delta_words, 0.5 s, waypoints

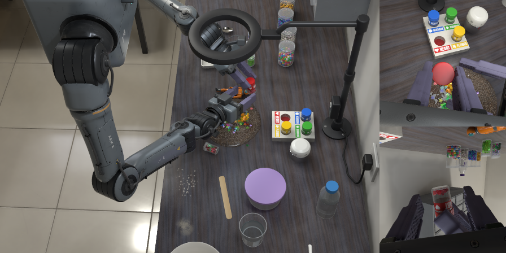R 67 1377 1100, 66 22 72, -75 17 64, 60. L 84 1345 1130, 61 71 -35, -50 0 -87, 31. Base. Camera 1498, -6 81 58, 100 8 0

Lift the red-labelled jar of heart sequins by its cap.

R right 12 away 15 tipaway 0 L left 15 down 1 near 13 tipaway 0 close 31
